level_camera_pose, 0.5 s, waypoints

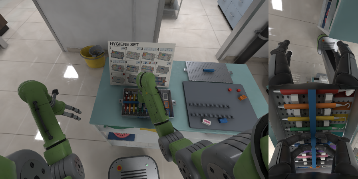R 55 748 376, 0 100 3, 3 -3 100, 9, tips 18 -12 130, 18 13 130, -18 13 130, -18 -12 130. L -367 648 245, 0 100 0, 100 0 10, 126, tips 18 74 147, 18 -74 147, -18 -74 147, -18 74 147. Base. Head -6 57. Camera 1635, 0 84 54, 100 0 0
R514687344500600503503497600009t500500500i500500500m500500500r500500500 L408662311500600500600500510126t500500500i500500500m500500500r500500500 B500500500 E500500

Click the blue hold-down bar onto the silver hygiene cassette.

R514690344500600502503498600000t500511492i500481488m500482488r500519487
